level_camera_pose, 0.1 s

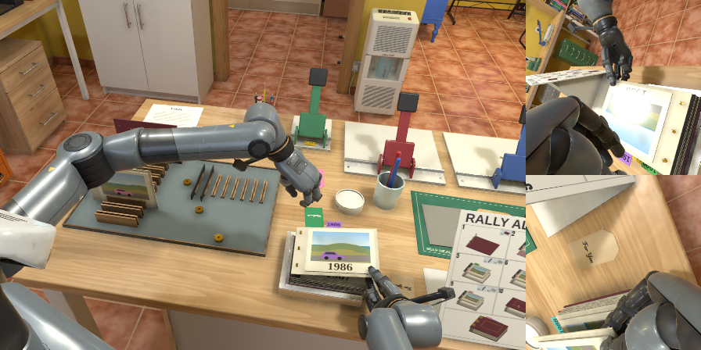R 273 765 543, -25 8 97, 19 98 -3, 0, tips 17 39 123, 24 54 125, 6 54 124, -14 43 56. L 104 661 688, 11 94 34, -81 -11 58, 13, tips 16 -32 123, 25 -62 125, 6 -61 125, -13 -40 67. Base. Camera 870, 2 65 76, 100 -3 0
R568691386475508597519598497000t500500500i500500500m500500500r500500500 L526665422511594534419489558013t500500500i500500500m500500500r500500500 B500500500

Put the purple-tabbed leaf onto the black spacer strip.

R568691386476508597521598497000t506531485i498481491m500486493 L525666423510594533418489556014i501500500r500500499
